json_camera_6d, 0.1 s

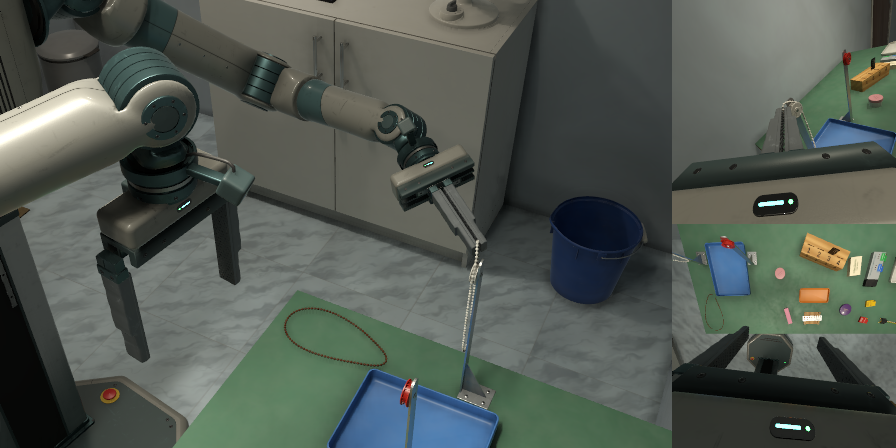R -161 90 839, 0 77 64, -59 52 -62, 128. L 213 29 1190, 40 74 -54, -90 42 -10, 3. Camera 1083, 0 -77 -64
{"right": {"position": [-0.161, 0.090, 0.839], "rotation": [0.808, 0.378, -0.451, -0.589, 0.520, -0.619], "gripper": 0.128}, "left": {"position": [0.213, 0.029, 1.190], "rotation": [-0.157, -0.529, -0.834, -0.903, 0.420, -0.096], "gripper": 0.003}}

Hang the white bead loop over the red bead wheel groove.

{"right": {"position": [-0.161, 0.090, 0.839], "rotation": [0.808, 0.378, -0.452, -0.589, 0.521, -0.618], "gripper": 0.128}, "left": {"position": [0.191, 0.026, 1.160], "rotation": [-0.246, -0.364, -0.898, -0.874, 0.484, 0.043], "gripper": 0.000}}
